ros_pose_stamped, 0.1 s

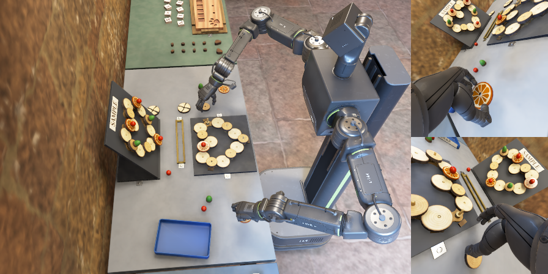R 504 -200 65, 0 0 -100, 86 50 0, 57, tips 13 4 104, 20 74 106, 5 74 106, -8 34 54, -18 32 49. L 409 350 73, 1 0 -100, -87 50 0, 30, tips 13 -11 91, 13 -70 92, 5 -37 55, -8 -34 50, -18 -34 44. Base. Camera 598 868 1259, -5 -60 -80, -100 7 1
right_pose: {position: {x: 0.5037, y: -0.2000, z: 0.0655}, orientation: {x: 0.498, y: 0.867, z: 0.002, w: 0.000}}
right_gripper: {position: 0.0571}
right_thumb: {thumb_x: 0.0129, thumb_y: 0.0041, thumb_z: 0.1044}
right_index: {index_x: 0.0197, index_y: 0.0736, index_z: 0.1055}
right_middle: {middle_x: 0.0055, middle_y: 0.0741, middle_z: 0.1057}
right_ring: {ring_x: -0.0084, ring_y: 0.0340, ring_z: 0.0545}
right_little: {little_x: -0.0179, little_y: 0.0322, little_z: 0.0490}
left_pose: {position: {x: 0.4093, y: 0.3495, z: 0.0728}, orientation: {x: -0.502, y: 0.865, z: -0.001, w: 0.003}}
left_gripper: {position: 0.0303}
left_thumb: {thumb_x: 0.0130, thumb_y: -0.0106, thumb_z: 0.0915}
left_index: {index_x: 0.0125, index_y: -0.0700, index_z: 0.0920}
left_middle: {middle_x: 0.0052, middle_y: -0.0368, middle_z: 0.0549}
left_ring: {ring_x: -0.0084, ring_y: -0.0344, ring_z: 0.0496}
left_little: {little_x: -0.0179, little_y: -0.0343, little_z: 0.0441}
base: {forward: 0.0000, left: 0.0000, turn_left: 0.000}

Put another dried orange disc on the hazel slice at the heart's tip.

right_pose: {position: {x: 0.5045, y: -0.2730, z: 0.0654}, orientation: {x: 0.498, y: 0.867, z: 0.000, w: -0.001}}
right_gripper: {position: 0.0572}
right_thumb: {thumb_x: 0.0130, thumb_y: 0.0034, thumb_z: 0.1044}
right_index: {index_x: 0.0196, index_y: 0.0738, index_z: 0.1055}
right_middle: {middle_x: 0.0054, middle_y: 0.0743, middle_z: 0.1057}
right_ring: {ring_x: -0.0084, ring_y: 0.0340, ring_z: 0.0554}
right_little: {little_x: -0.0171, little_y: 0.0323, little_z: 0.0494}
left_pose: {position: {x: 0.4003, y: 0.2770, z: 0.0752}, orientation: {x: -0.502, y: 0.865, z: -0.003, w: 0.001}}
left_gripper: {position: 0.0153}
left_thumb: {thumb_x: 0.0130, thumb_y: -0.0175, thumb_z: 0.0902}
left_index: {index_x: 0.0130, index_y: -0.0620, index_z: 0.0899}
left_middle: {middle_x: 0.0052, middle_y: -0.0373, middle_z: 0.0539}
left_ring: {ring_x: -0.0083, ring_y: -0.0353, ring_z: 0.0478}
left_little: {little_x: -0.0178, little_y: -0.0349, little_z: 0.0435}
